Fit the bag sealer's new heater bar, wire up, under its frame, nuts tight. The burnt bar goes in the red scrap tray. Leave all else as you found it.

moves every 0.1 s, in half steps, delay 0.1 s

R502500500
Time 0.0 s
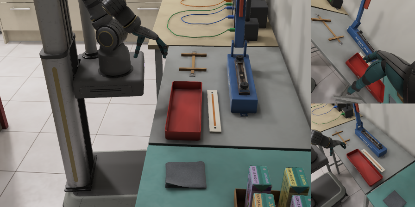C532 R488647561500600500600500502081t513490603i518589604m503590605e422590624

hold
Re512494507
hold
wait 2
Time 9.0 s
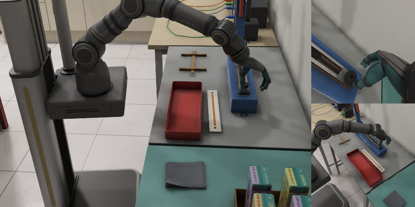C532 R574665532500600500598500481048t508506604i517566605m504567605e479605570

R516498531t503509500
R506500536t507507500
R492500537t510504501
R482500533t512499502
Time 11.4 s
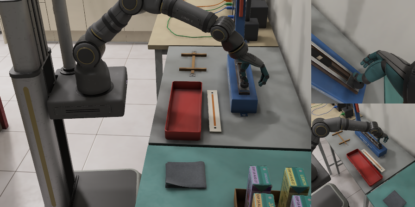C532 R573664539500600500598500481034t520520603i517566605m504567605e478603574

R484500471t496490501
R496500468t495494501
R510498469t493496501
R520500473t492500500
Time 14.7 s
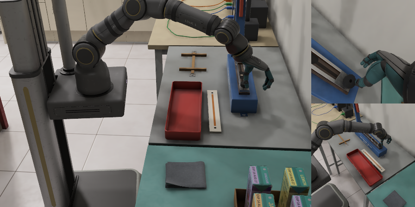C532 R576664533500600500598500481042t506512604i517566605m504567605e481607571

R492500539t510503500
R480500531t510497501
R469502518t508492501
R466502504t504490501
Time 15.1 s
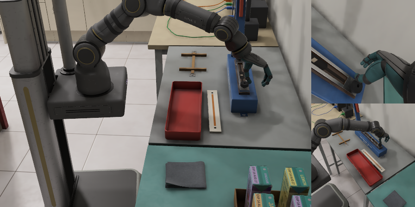C532 R576664538500600500598500481032t516521603i517566605m504567605e480605573

R467502490t501489501
R471500480500504500500t497492501i500499500m500498500
R473498484500516500500t496495500
R473500490500532500500t494501500i500498500m500498500
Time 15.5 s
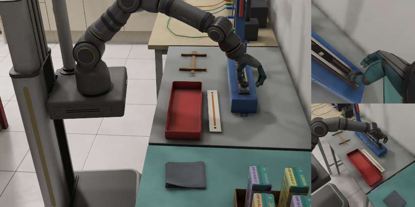C532 R571664537500600500598500480041t520512604i517566605m504566605e476602574

R476500497500544500500t494500500i500495500m500495500
R484500501500548500500
R492498502500536500500t498500500i500495500m500495500
R496498500i500496500m500495500
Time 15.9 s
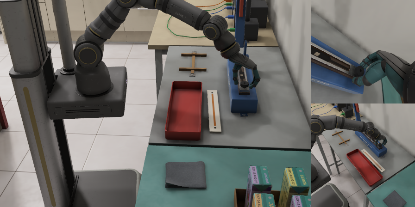C532 R567664537500600500591500459037t514511604i517561605m504561605e474599579

Ri500496500m500495500
Ri500496500m500495500
Ri500498500m500495500
R500500500500494500500i500501500m500495500
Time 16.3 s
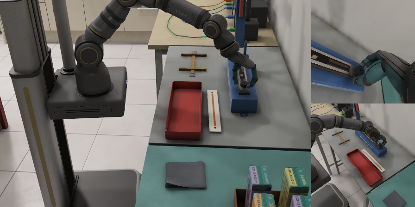C532 R567664537500600500589500454032t513511604i517558605m504555605e475599582

R500502500500460502500t500503500i500499500m500499500
R500500500500420502500t500507499i500496499m500499499
R500498500500388500500t501511498i500492498m500498498
R502496502500372498500t501513498i500490497m500496498
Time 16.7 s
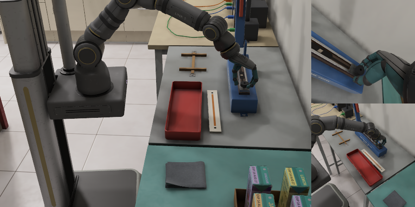C532 R567664536499600500595501468030t513514604i517558605m503554605e474599577

R500496502502366498500e526554404
R500494502502372498500t500508499i500489498m500495499
R498494500502406498500m500495499
R498492500502446498500t501508498
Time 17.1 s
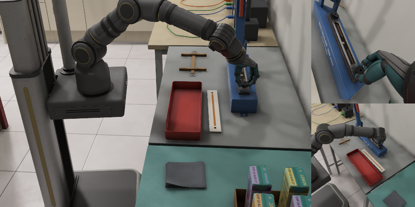C532 R567664537499600499593501537020t513522603i518556605m503553605e477605562

Rt501510498i499490497m501495499
hold
hold
hold
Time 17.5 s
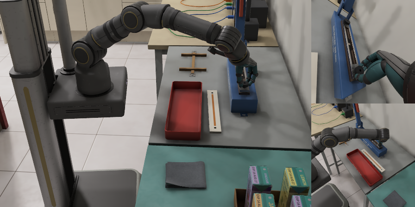C532 R567664537500600500582500558020t513522604i517555606m504552606e480611557

R496496500t501507498i500492498m500496498
R496498500500508500500t500502499i500497499m500499499
R498500500500546500500t500499500i500501500m500501500
R498500500500588500500t500499500i500501500m500501500
R496500500500624500500t500498500i500502500m500502500
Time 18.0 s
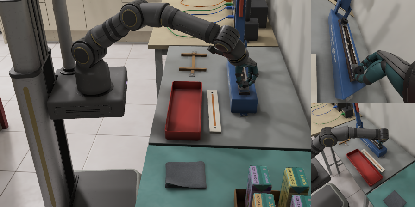C532 R567664537500600500587500549022t512520604i517557606m503554606e479610558

R496500500498640500500t500498500i500502500m500502500
R496500498498648500500t501494500i500507499m500507499
R498498498498648500500m500510499
R500496498498648498500t500497501i500505500m500509499e538534638
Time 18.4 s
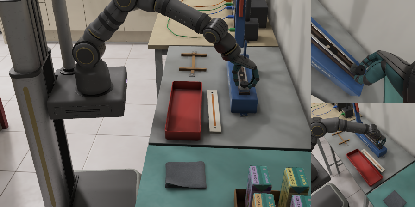C532 R566665537498600500597502477031t513517604i517561605m503559605e474599572

R502492500498640496500t500504501i500497500m500496500
R504490500494604496500m500496500
Rt500506500i500495500m500495500
R502494500496526498500t500506500i500495500m500495500
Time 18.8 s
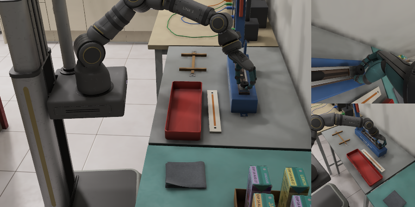C532 R567665537499600501560501420030t513518605i517560605m503560605e480606591

Rt500505500i500495500
Rt500505500i500495500m500495500
Rt500499500i501500500m500495500
Rm500495500
R500500500500492500500t500503499i500497499m500500499
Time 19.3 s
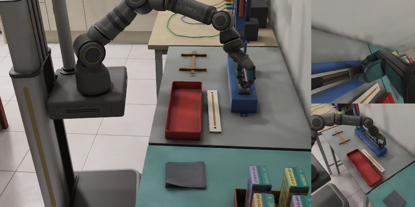C532 R567664537500600500554500416022t513522605i518557606m503555605e481608594

R500502500500458500500t500509498i499493499m500499499
R500502500502418500500t501513497i499491498m500497498
R500502498502388500500t501511497
R500500500500372500500t501511497
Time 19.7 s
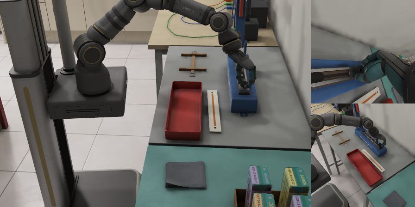C532 R567664537499600500568501426020t513523604i518557606m503554605e479604590

R500498500500368498500t500512497i500490497
R502496500500366498500t500513496m501496499
R502496500502366498500t501514496i500489497
R502496500502372498500
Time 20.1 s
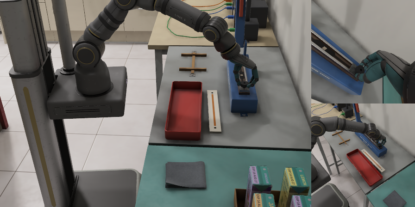C532 R567664537498600500599501487019t512524604i518557605m503554605e473599572

R500494500502406496500
R500494500502446496500
hold
hold
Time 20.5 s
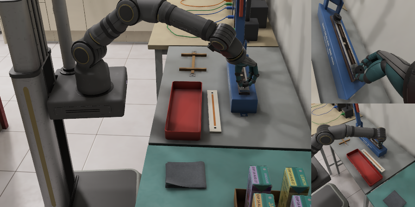C532 R567664537500600499591501541019t512523604i518556605m504554605e477606560

hold
hold
R500496500
R500492500t504514496
R500484500
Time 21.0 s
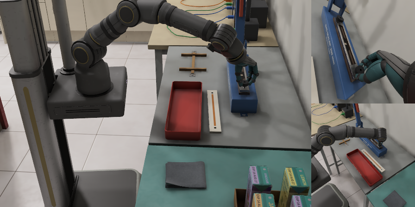C532 R567663537500600500589500545019t512523604i518556605m504554605e477607559

R498482496
R495482480500506500500
R489490457500514500500
R484508427500526500500
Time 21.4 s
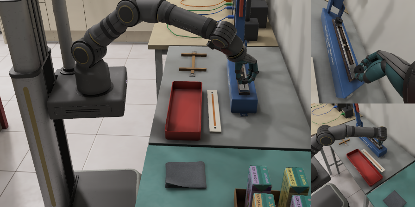C532 R567661535500600500590500544019t514523604i518556605m504553605e476606559

R478526403500538500500e497506482
R473542385500546500500e499510478
R473550379500548500500
R471554378500550500500
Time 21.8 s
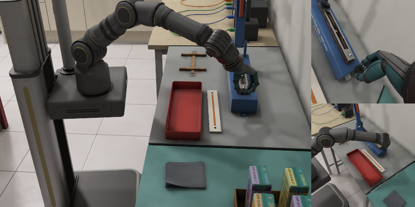C532 R563665521500600500597500526019t514523604i518556605m504553605e476607556

R471556379500550500500
R474558391500546500500
R479558407498542500500
R484558435498528500500
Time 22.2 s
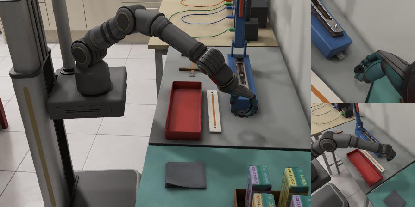C532 R559674502500600501600500499019t514523604i518556605m504553605e476611551

R492554460t501514496m500498499
R495540480500506500500
R500524492t500511497i499492498m500498500
R500512498t500504499i500497499m500499500
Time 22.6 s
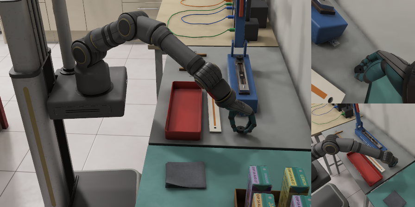C532 R557682495500600500599500490019t514523604i518556605m504553605e477615548

R500506500t500499500i500501500m500501500
Rt501499500i500501500
Rt501498500i500502500m500502500
Rt500498500i500502500m500503500
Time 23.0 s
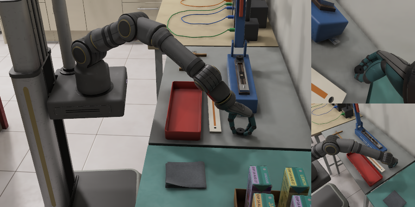C532 R557683495500600500599500489022t514522605i519558605m504554605e477616548

Rt500494500i500505500m500507500
Rt499493500i500506500m500509500
Ri499504500
Ri499502500
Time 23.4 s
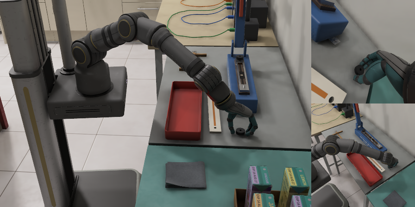C532 R557683495500600500599500489034t513516605i519563606m503562605e477616548

R500494500m500502500
R500470500500498500500i500501500
R500442502500496500500
R502406504
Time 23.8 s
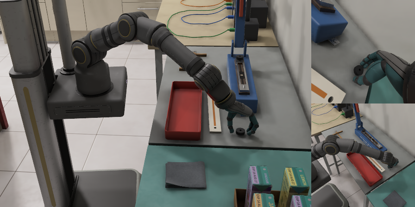C532 R557681495500600500599500490038t513514604i518565605m503565605e477616548

R503388514500494500500t500499500i500501500m500501500
R509394544
R513416579500494500500
R519448613
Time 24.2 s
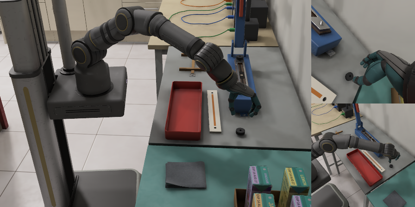C532 R558665498500600500600500492040t513513604i518565605m503566605e475612550

R522472631500494502500t500499500i500501500
R522486639500494502500
R522492641m500501500
R522492641500494500500
